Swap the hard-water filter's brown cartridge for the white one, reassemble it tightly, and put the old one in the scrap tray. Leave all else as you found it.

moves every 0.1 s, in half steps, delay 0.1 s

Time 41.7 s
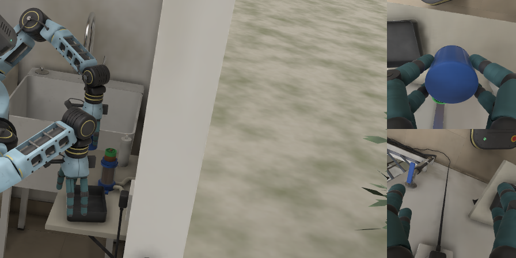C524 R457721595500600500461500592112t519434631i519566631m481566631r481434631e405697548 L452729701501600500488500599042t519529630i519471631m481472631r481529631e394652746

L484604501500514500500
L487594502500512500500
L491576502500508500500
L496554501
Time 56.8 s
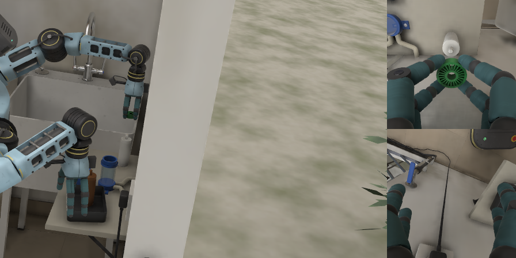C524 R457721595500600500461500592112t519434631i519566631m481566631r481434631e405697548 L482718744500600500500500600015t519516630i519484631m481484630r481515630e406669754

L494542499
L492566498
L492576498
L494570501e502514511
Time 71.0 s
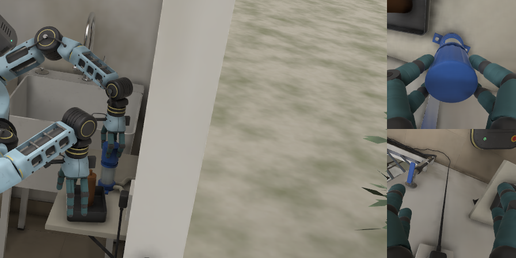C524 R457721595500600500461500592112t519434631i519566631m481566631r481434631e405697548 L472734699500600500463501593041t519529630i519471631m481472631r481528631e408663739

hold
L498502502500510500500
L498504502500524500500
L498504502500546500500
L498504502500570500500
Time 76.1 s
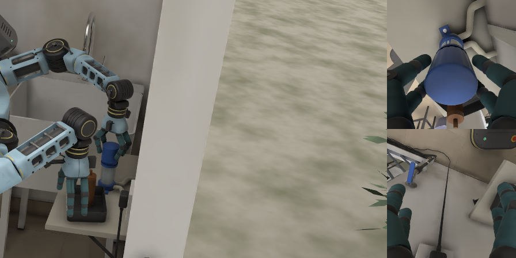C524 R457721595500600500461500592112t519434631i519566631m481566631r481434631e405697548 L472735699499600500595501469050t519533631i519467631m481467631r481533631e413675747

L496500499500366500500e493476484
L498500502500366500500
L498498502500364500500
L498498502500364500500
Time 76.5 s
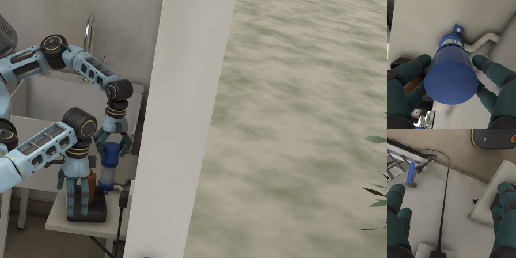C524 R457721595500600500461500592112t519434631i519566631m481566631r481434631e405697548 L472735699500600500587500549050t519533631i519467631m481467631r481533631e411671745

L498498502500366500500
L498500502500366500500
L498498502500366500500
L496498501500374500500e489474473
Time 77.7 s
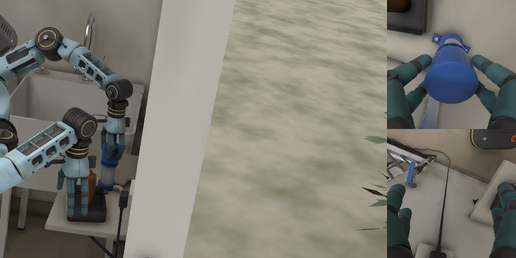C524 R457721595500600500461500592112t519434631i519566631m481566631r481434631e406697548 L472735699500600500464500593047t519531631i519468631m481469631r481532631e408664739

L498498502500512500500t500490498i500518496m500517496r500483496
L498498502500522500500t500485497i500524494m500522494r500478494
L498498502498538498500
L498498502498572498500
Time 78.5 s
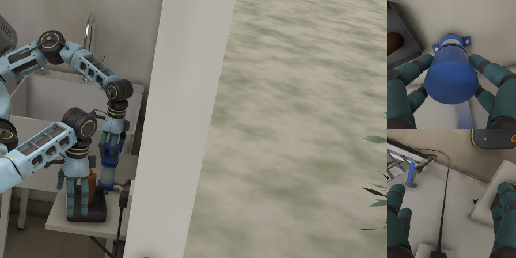C524 R457721595500600500461500592112t519434631i519566631m481566631r481434631e406697548 L472735699500600500535500594042t519529631i519471631m481472630r481528631e410667742

L498500502500634500500
L498500502500636500500
L498500502498636500500e508520512
L497498504498634500500
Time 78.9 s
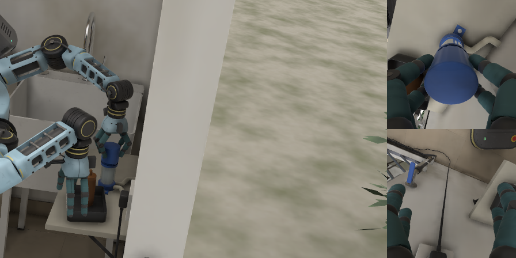C524 R457721595500600500461500592112t519434631i519566631m481566631r481434631e406697548 L472735699499600500593501538042t519529631i519471631m481472630r481528631e412672745

L497498504500634500500
L497500504500634498500
L498500502500634500500
L497500504500634500500
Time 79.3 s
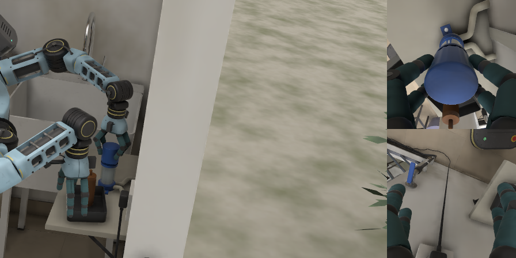C524 R457721595500600500461500592112t519434631i519566631m481566631r481434631e405697548 L472735699500600500586501448041t519529631i519471631m481472630r481528631e413677748

L500500502500634500500
L500500502500636500500
L500498502500636500500e504514503
L500500502500634500500
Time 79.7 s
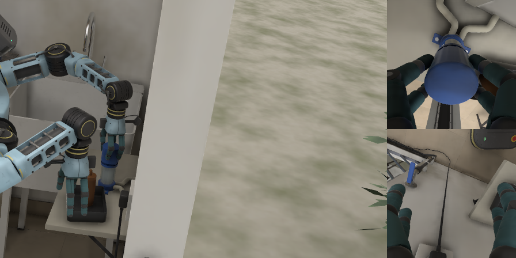C524 R457721595500600500461500592112t519434631i519566631m481566631r481434631e405697548 L472735699500600501520501402041t519529631i519471631m481472630r481528631e414680749

L500500502500634500500
L500500502500634500500
L500500502500634500500
L500500502500634500500
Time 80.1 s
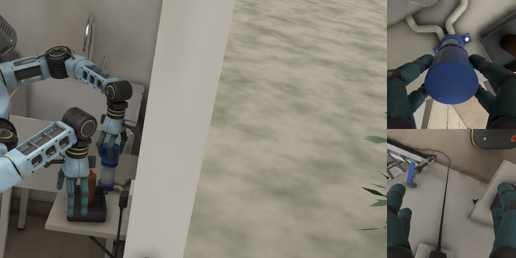C524 R457721595500600500461500592112t519434631i519566631m481566631r481434631e405697548 L472736699500600501441501419041t519529631i519471631m481472630r481528631e415683750

L500500502500628500500
L500498502500590500500
hold
L498498500500514500500
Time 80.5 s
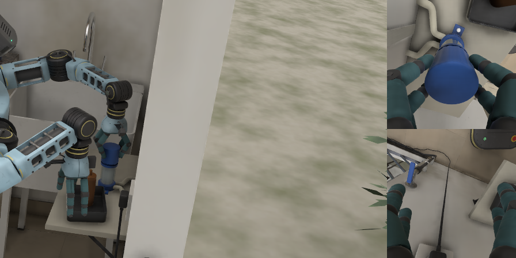C524 R457721595500600500461500592112t519434631i519566631m481566631r481434631e405697548 L472736699500600500406500466041t519529631i519471631m481472630r481529631e415686751

hold
hold
L498498500500496500500t499490497i500516495m500515496r500485496
Lt500497499i500506499m500505499r500495499
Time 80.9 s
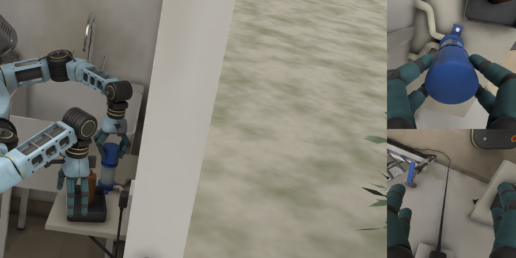C524 R457721595500600500461500592112t519434631i519566631m481566631r481434631e405697548 L472736699500600500406500466042t519529631i519471631m481472630r481529631e415686751

L498498502500492500500t500501500i500499500m500499500r500501500
L498498502500488500500t500503500i500497500m500497500r500503500
L498498502500476500500i500497500m500497500
L498498500500460500500r500502500e499490494
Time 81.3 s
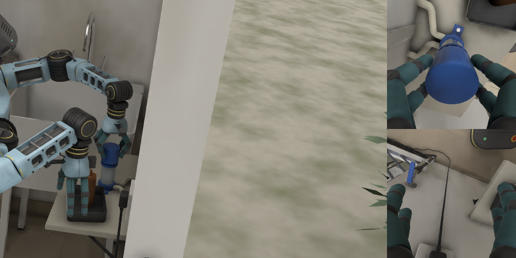C524 R457721595500600500461500592112t519434631i519566631m481566631r481434631e405697548 L472736699500600500408500462047t519532631i519469631m481470631r481531631e415686751

L498500500500428498500
L498500500500396498500i500499500
L498500502500376500500
L496498501500368500500
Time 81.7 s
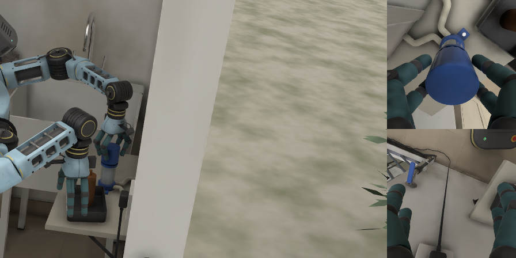C524 R457721595500600500461500592112t519434631i519566631m481566631r481434631e405697548 L472736699500600501435501424049t519533630i519468631m481468630r481533631e415684750

L496498501500366500500
L496498501500366500500e495480493
L498498502500366500500
L498498502500364500500
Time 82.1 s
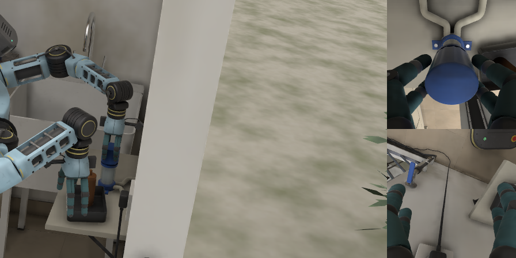C524 R457721595500600500461500592112t519434631i519566631m481566631r481434631e405697548 L472736699499600500512500401049t519533630i519467631m481468630r481533631e414681749

L498498502500364500500m500499500
L498500502500366500500
L498500502500366498500
L498500502500366500500e494476489
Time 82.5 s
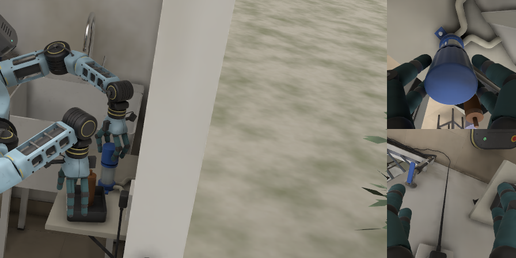C524 R457721595500600500461500592112t519434631i519566631m481566631r481434631e405697548 L472736699499600500581501442049t519533630i519467631m481467630r481533631e413678748

L496498499500366500500
L496498501500366500500i500499500
L498498502500366500500
L498498502500366500500t500501500
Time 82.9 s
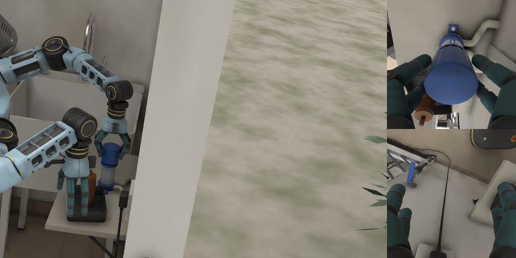C524 R457721595500600500461500592112t519434631i519566631m481566631r481434631e405697548 L472736699500600500595500530049t519533630i519467631m481467631r481533631e412673746

L498498502500364500500
L498498502500364500500
L498500502500366500500r500501500
L498498502500366500500e490474476
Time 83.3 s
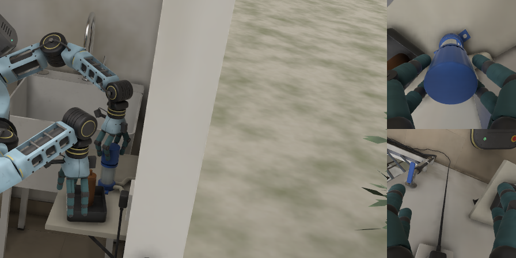C524 R457721595500600500461500592112t519434631i519566631m481566631r481434631e405697548 L472736699500600500542500591050t519533630i519467631m481467631r481533631e410669744

L496498501500366500500
L498498502500372500500
L496498501500412500500
L498498502500456500500
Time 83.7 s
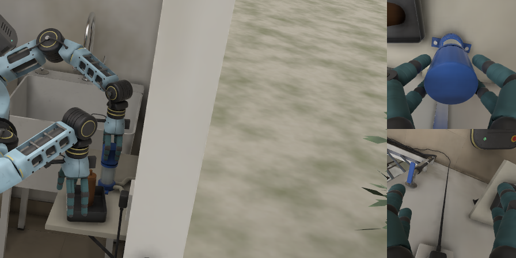C524 R457721595500600500461500592112t519434631i519566631m481566631r481434631e405697548 L472736699500600500469500595051t519533630i519467631m481467631r481534631e409665740

hold
hold
hold
Lt499495500i500506500m500505500r500494500
L498500500500504500500t499499500i500502500m500502500r500498500
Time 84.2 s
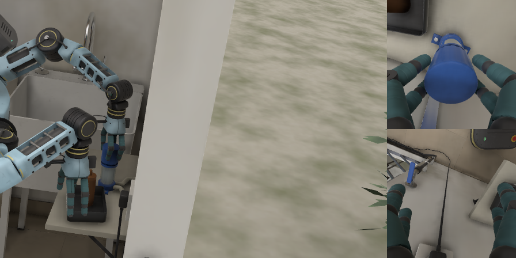C524 R457721595500600500461500592112t519434631i519566631m481566631r481434631e405697548 L472736699500600500463500593049t519533630i519467631m481467631r481533631e408664739

L498500502500508500500t500494500i500510499m500510499r500490499
L498500502500512500500t500490498i500517496m500517496r500483496
L498500502500522498500t500485497i500523494m500522494r500478494
L498498502498538498500
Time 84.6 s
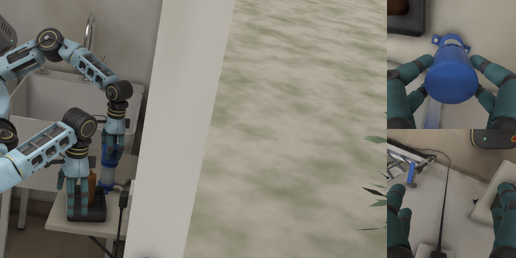C524 R457721595500600500461500592112t519434631i519566631m481566631r481434631e405697548 L472736699500600500468500595043t519529630i519470631m481471630r481529630e409665740

L498498502498572500500i500522494
L498500502500604500500
L498500502500626500500
L498500502500634500500
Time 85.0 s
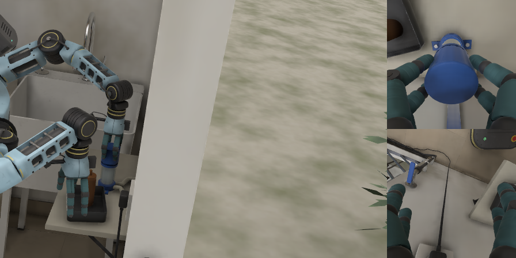C524 R457721595500600500461500592112t519434631i519566631m481566631r481434631e405697548 L472736699500600500515500599042t519529630i519471631m481472630r481528630e410667742

L498500502500634500500
L498500502500634500500
L498500502500634500500e506520509
L497500504500636500500
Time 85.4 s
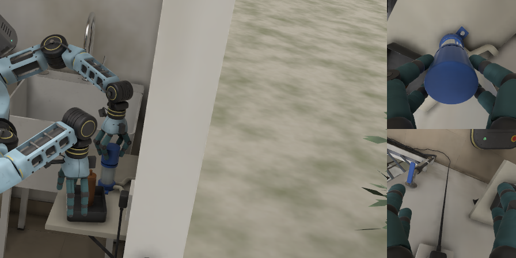C524 R457721595500600500461500592112t519434631i519566631m481566631r481434631e405697548 L472736699499600500583501556042t519529630i519471631m481472630r481528630e411672745

L497500504500636500500
L497500504500634500500
L497500504498634500500
L497500504498634500500
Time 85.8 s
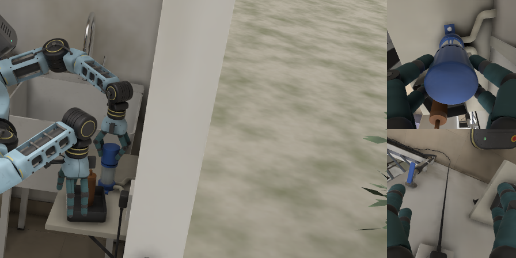C524 R457721595500600500461500592112t519434631i519566631m481566631r481434631e406697548 L472736699499600500594501467042t519529630i519471631m481472630r481528630e413677748

L497500504500634500500
L500500502500634500500
L500500502500634500500e506514501
L500500502500636500500
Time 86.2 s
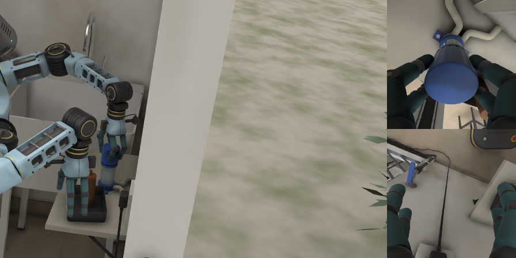C524 R457721595500600500461500592112t519434631i519566631m481566631r481434631e406697548 L472736699499600500549501413042t519529630i519471631m481472630r481528630e414680749

L500500502500636500500
L500500502500634500500
L500500502500634500500
L500500502500634500500
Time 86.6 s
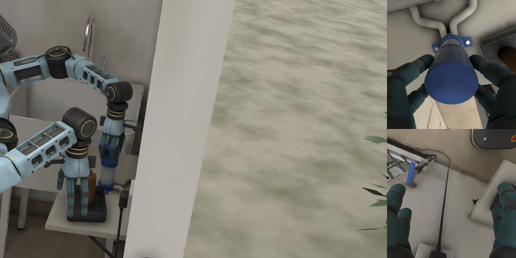C524 R457721595500600500461500592112t519434631i519566631m481566631r481434631e405697548 L472736699500600501459500409042t519529630i519471631m481472630r481528630e415683750

L500500502500634500500
L500500502500628500500
L500498502500590500500
hold
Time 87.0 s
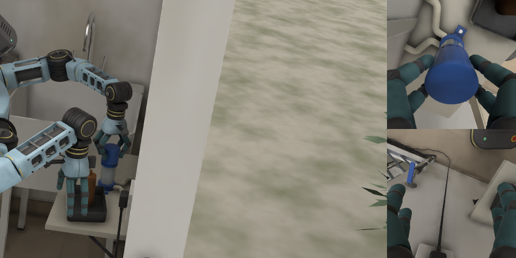C524 R457721595500600500461500592112t519434631i519566631m481566631r481434631e405697548 L472736699500600501408500461042t519529630i519471631m481472630r481528630e415686751

L498498500
hold
hold
Lt500494499i500511498m500510498r500490498
L498498500500496500500t500501500i500501500m500501500r500501500
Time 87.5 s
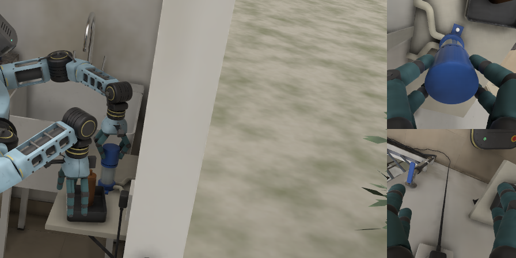C524 R457721595500600500461500592112t519434631i519566631m481566631r481434631e405697548 L472736699500600501406500466042t519529630i519471631m481472630r481528630e416686751

L498498500500492500500t500502500i500498500m500498500r500502500
L498498500500488500500t500503500i500497500m500497500r500503500
L498500500500478498500
L498500502500460498500t500501500r500501500e496490499
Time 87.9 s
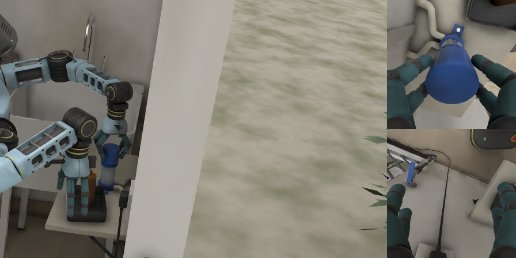C524 R457721595500600500461500592112t519434631i519566631m481566631r481434631e405697548 L472736699500600501408500462048t519532630i519469631m481469631r481532631e416686750

L498500502500428500500
L498498502498396500500
L498498500498374500500
L498498502500368498500
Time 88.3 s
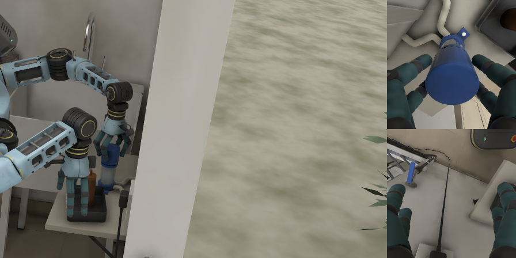C524 R457721595500600500461500592112t519434631i519566631m481566631r481434631e405697548 L472736699500600500435500424049t519533630i519468631m481469631r481533631e415684750

L496498501500366500500
L496498501500366500500e495480493
L498500502500364500500
L498498502500364500500i500499500
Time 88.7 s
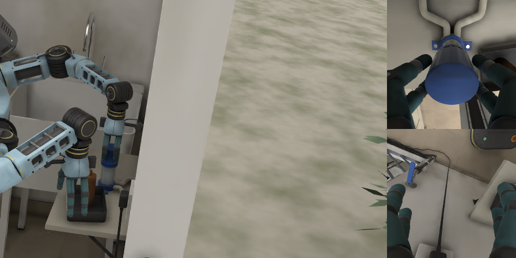C524 R457721595500600500461500592112t519434631i519566631m481566631r481434631e405697548 L472736699500600500512500401049t519533630i519468631m481468631r481533631e414682750

L498498502500366500500
L498498502500366500500
L498500502500366500500
L496500501500366500500e494476489
